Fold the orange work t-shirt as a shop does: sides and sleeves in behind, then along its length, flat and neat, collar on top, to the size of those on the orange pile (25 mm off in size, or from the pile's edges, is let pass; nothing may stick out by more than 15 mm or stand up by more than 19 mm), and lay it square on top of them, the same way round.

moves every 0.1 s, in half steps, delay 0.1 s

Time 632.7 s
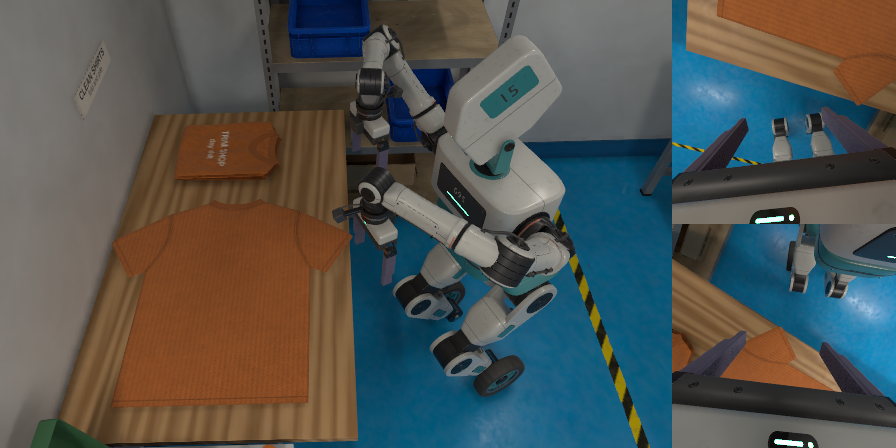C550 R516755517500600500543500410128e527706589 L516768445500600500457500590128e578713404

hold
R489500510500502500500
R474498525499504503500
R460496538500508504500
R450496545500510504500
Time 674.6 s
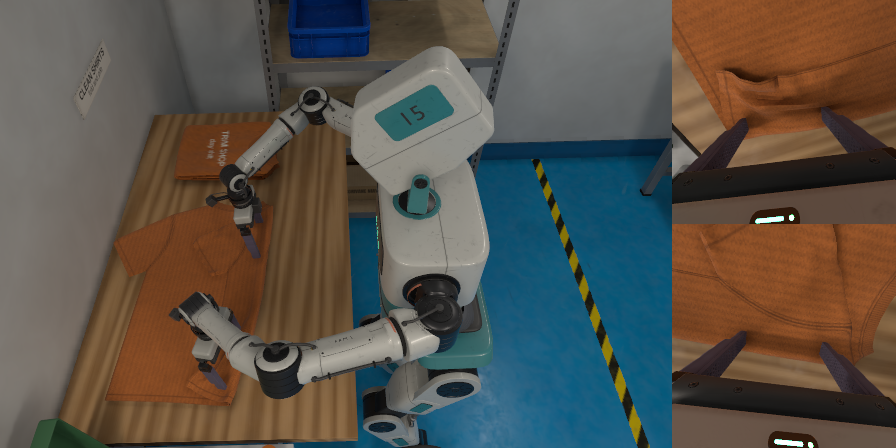C550 R432824509512599500498500600128e481728549 L424824406512599500522497597127e468732358

hold
hold
hold
hold
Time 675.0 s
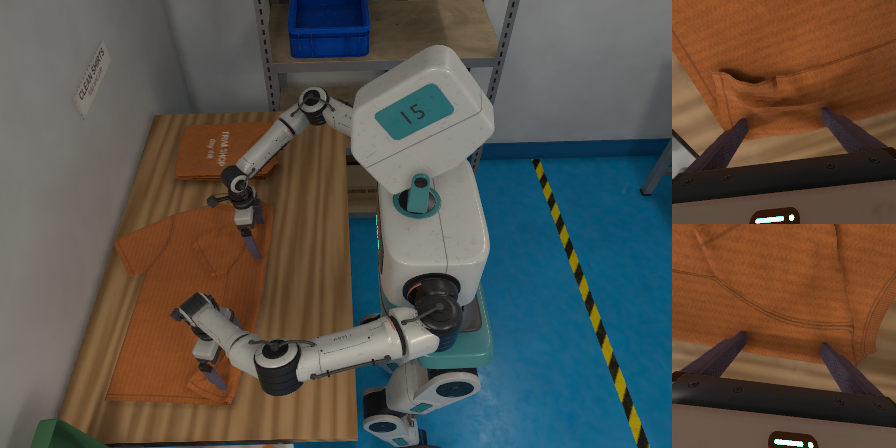C550 R433825509512599500499500600128e481728549 L424825406513599500523497597127e468732359

hold
R500502500
R500504500 L500502500
R500504500
R500504500 L502502499
R505504502 L512500501500496500500
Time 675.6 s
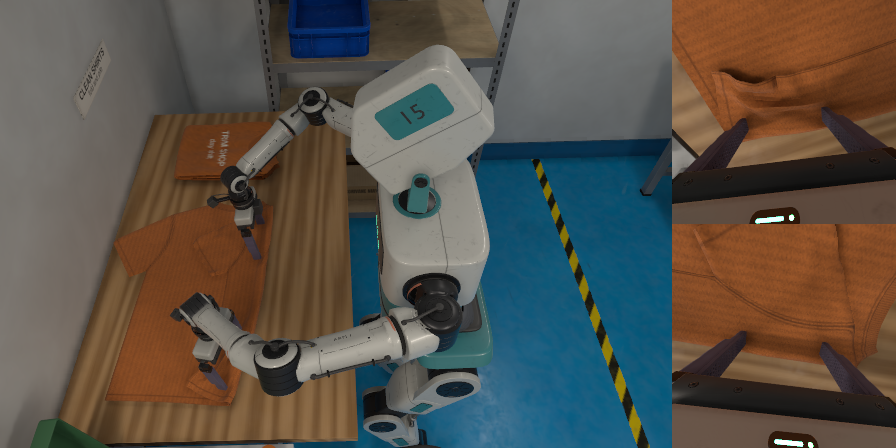C550 R433825509512599500498500600128e481728549 L424825406513599500523497597127e468732359

R513502505 L522502505500494500500
R521502508 L529502506500494500500
R524502509 L536502507498492501500
R525502511 L542500509498490501500
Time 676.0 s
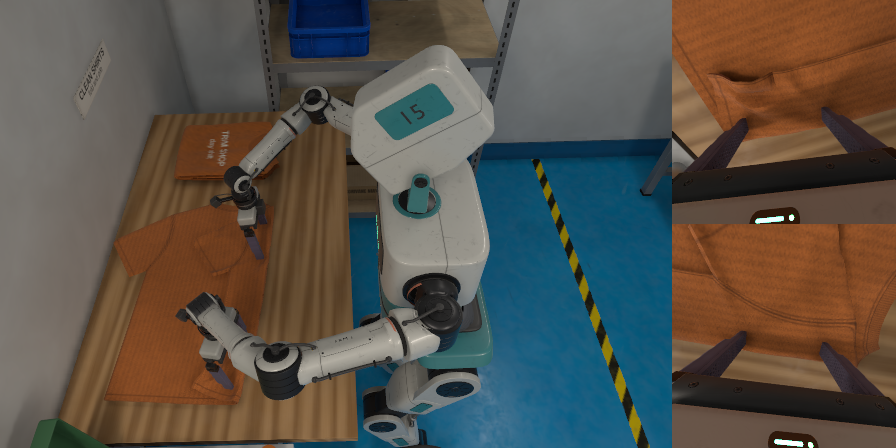C550 R435826510512599500499500600128e482728551 L428825407513599500520497598127e469731357

R527504512 L544500510500490500500
R529506511 L544502510500490500500
R529506511 L545502508499490498500
R528504509 L544500508499490498500
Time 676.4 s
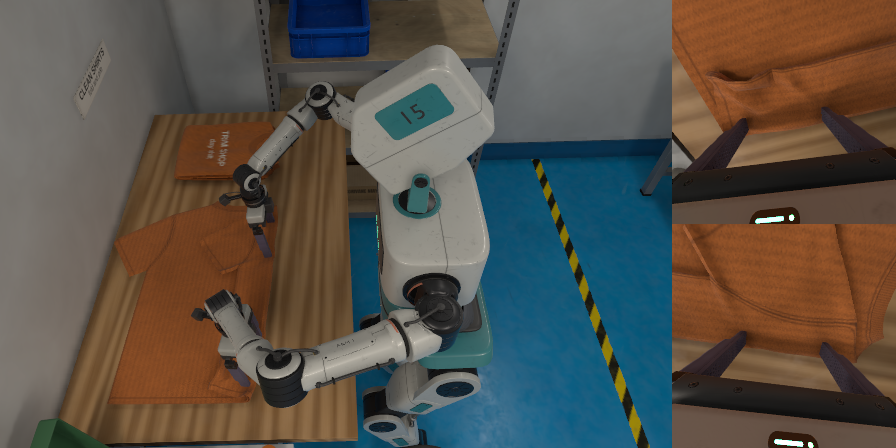C550 R441826512512599500498500600128e486728555 L438826409511599500512498599127e470729352

R527504510 L539502508500490500500
R522504510 L535502508500492500500
R519504507 L529502506499494498500
R513504505 L515502504
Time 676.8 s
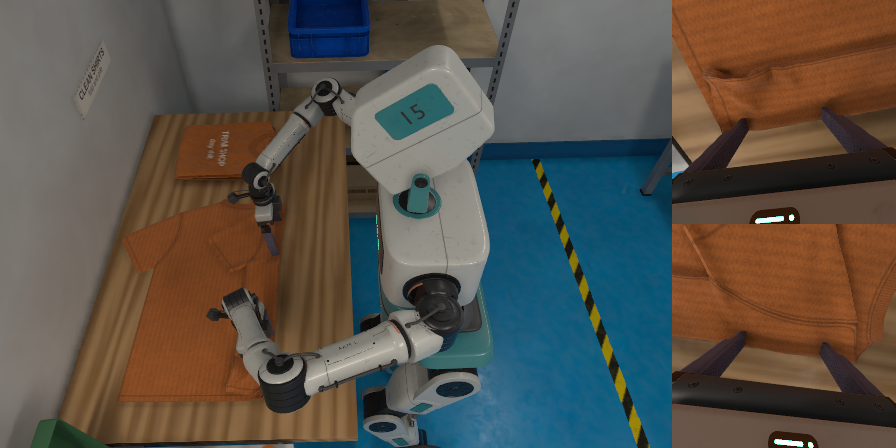C550 R446827513511599500498500600128e490728558 L447826411512599501505499600127e471728350

hold
L500500500500500500500
hold
hold
L500502500
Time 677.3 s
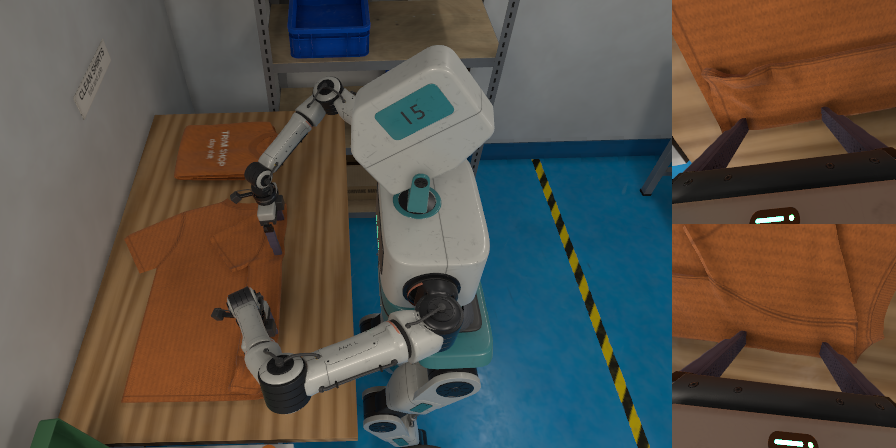C550 R448827514511599500499500600128e491728559 L449826411512599500504499600127e471728350

R501506502
R501508502 L500504500
L500506500
hold
L502506499
R503508501 L503506501
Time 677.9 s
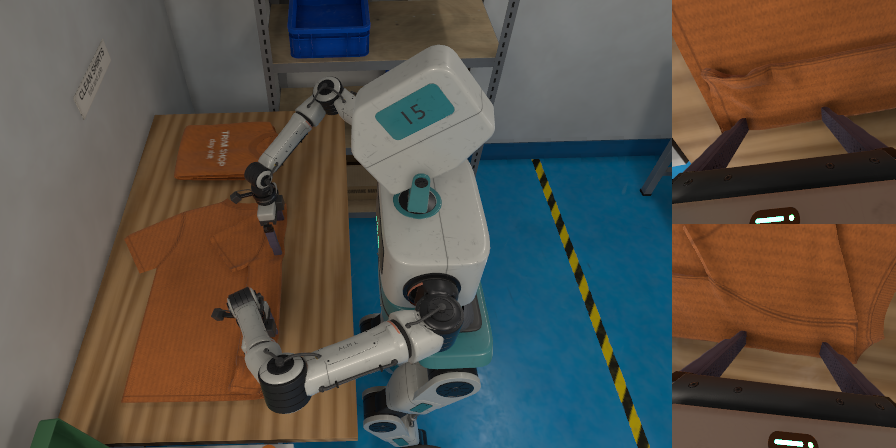C550 R448827514511599500499500600128e491728559 L449826411512599500504499600127e471728350

R511508504 L510506502
R521508508 L520506506
R531508510501500497500 L530506508502498499500
R538508511 L537506509
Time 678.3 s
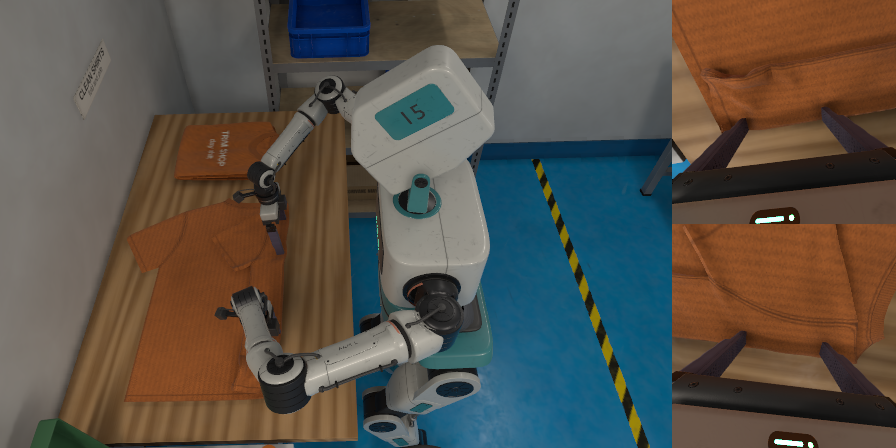C550 R450827514511599500498500600128e492728560 L451827412511599500504500600127e471728350

R542508514 L541506512501498497500
R544508515 L543506511
R542508514 L543508511501498497500
R541508512 L540506510501496497500
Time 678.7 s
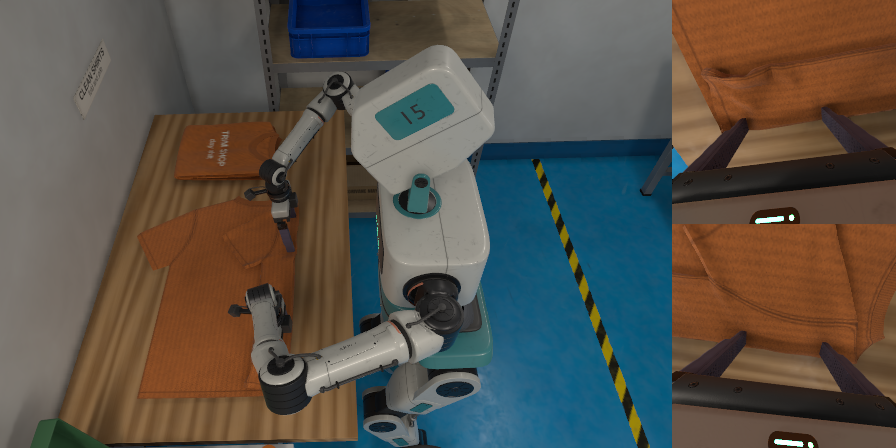C550 R459827517511599500499500600128e499728566 L460827414511599500502500600127e472727349

R536508512502500495500 L536506510
R531508510 L530506508
R520508506 L520506504
L510506502
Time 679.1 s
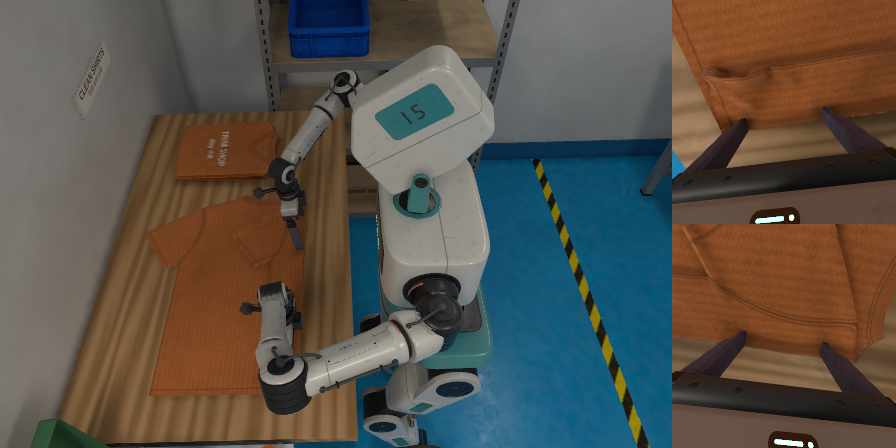C550 R465827518512599500499500600128e503728568 L466827416511599500501500600127e472727349

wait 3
L504508500
hold
hold
R511508504 L510508502
R521508508 L520508504500498496500
R531508510500500496500 L532508507
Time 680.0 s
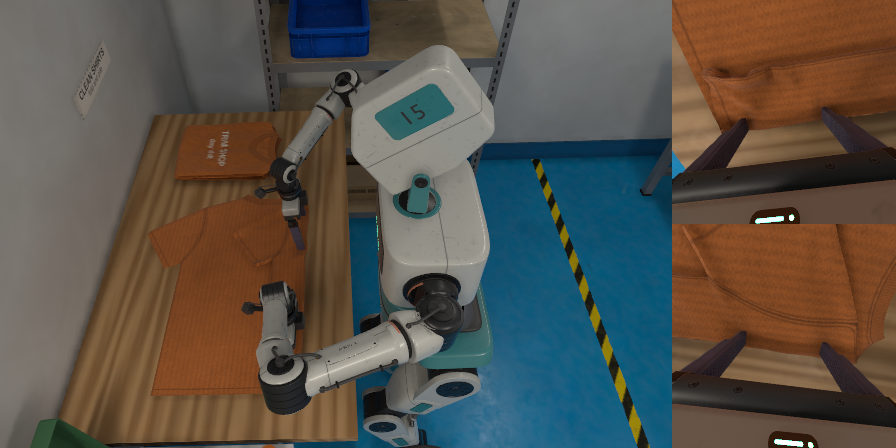C550 R467827519512599500499500600128e504728569 L467827416512599500500500600127e471727349

R538508511501500493500 L542508509501500493500
R545508512 L544508510501500493500
R548508513501500493500 L549506510500498491500
R551508514 L553506510500498491500
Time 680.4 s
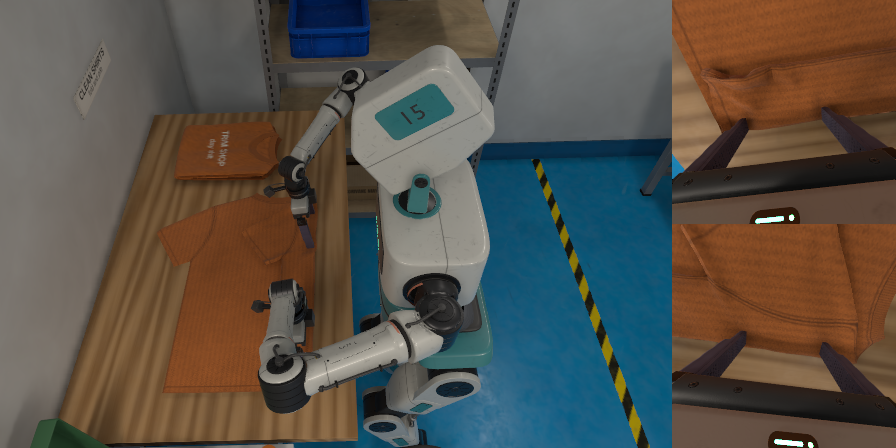C550 R474827520514599500499500600128e509729571 L475827418515599500500500600127e471728350

R553508515501500493500 L553508510501500493500
R555508514501500493500 L553506510501500493500
R552508513501500493500 L553506510500498491500
R551508514501500493500 L550506512500498491500
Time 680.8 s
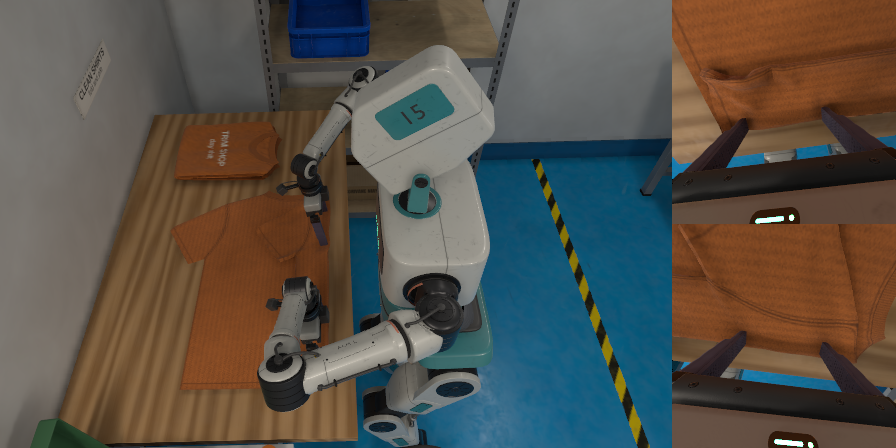C550 R484827522517599500499500600128e517730574 L485826420519598500499500600127e471729351

R548508513501502493500 L547506511500500491500
R543508511501502493500 L544506508
R538508511501500493500 L539506508499500494500
R530508508 L529506506
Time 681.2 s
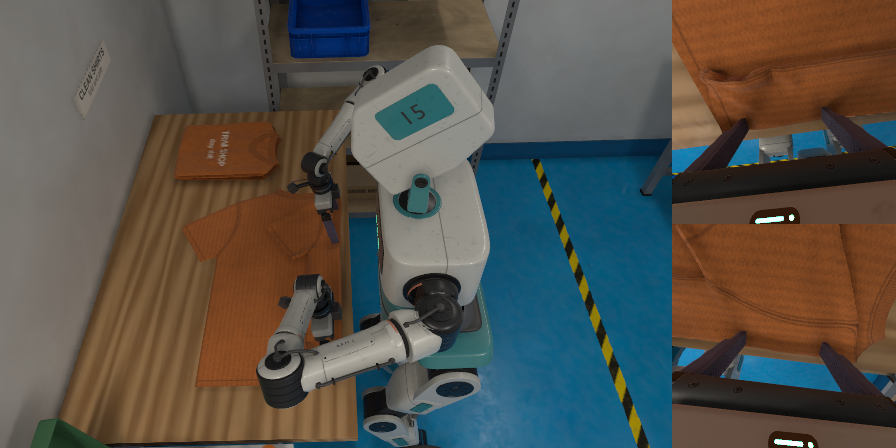C550 R493826524520598500499500600128e524731576 L494826422523597500499500600127e470731353

R518508505
hold
hold
hold
R499488503499488498500 L500486500497492499500
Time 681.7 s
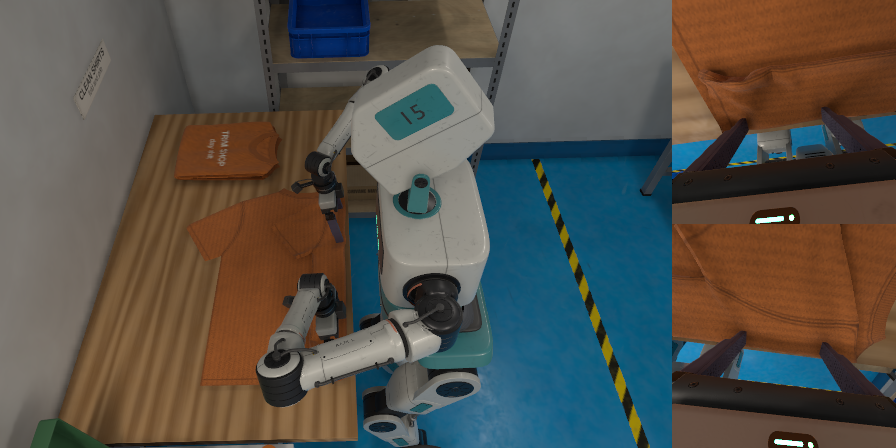C550 R495826525521598500499500600128e527731577 L497826422524597500499500600127e469731354

R495470503498476501500 L494468501496484502500
R487464501495474504500 L487462500497482503500
R480466500495474503500 L483466497497482503500
R476472500498472501500 L479472497497480503500
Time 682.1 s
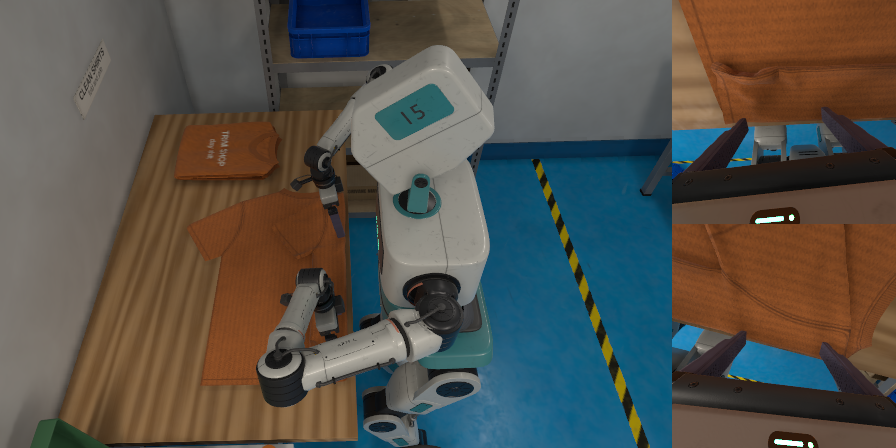C550 R494820525519598501483503598128e529731577 L495820422522597501487502599127e470728353

R470478501500470500493 L474478497496478502494
R462480500500470500500 L468482493496476502500
R455482499501470502486 L464482488495476504486
R446482498501470502500 L460482485495478504500
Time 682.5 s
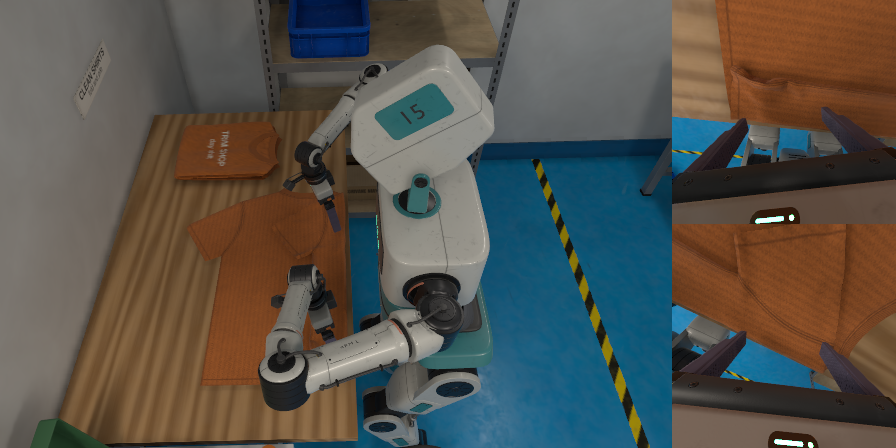C550 R485815525517598505458503591114e521729576 L487814421519598502468505595115e472723348

R439482497503470501490 L453484484497478503489
R435484497503470501500 L450486482497478503500
R432486496500470500490e447482476 L449486480495478504490e510484484
R428486496500470500500e448480473 L445486481495476504500e509480487
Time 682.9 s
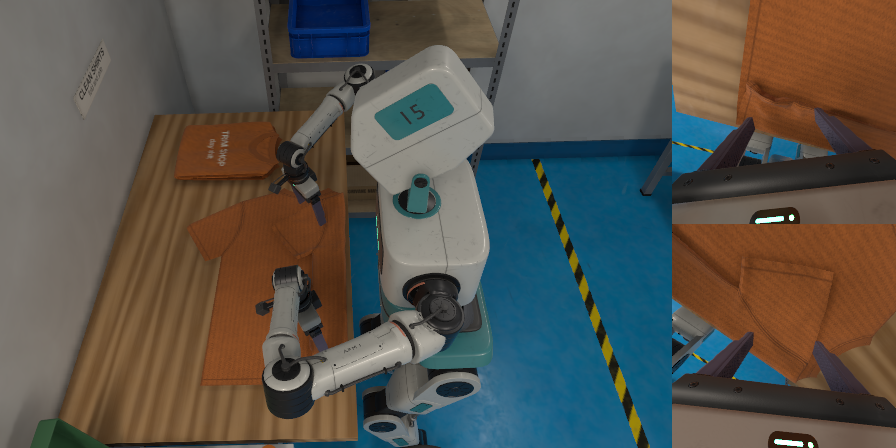C550 R472811525516598510440502580095e512727573 L478811417517599502454506589095e474721345

R423486496501472502490e449484471 L442488480497476503490
R422488494501472502500 L442490479497478503500
R422490494501470502490 L443490478495478504490
R423492496501470502500 L443490478495476504500
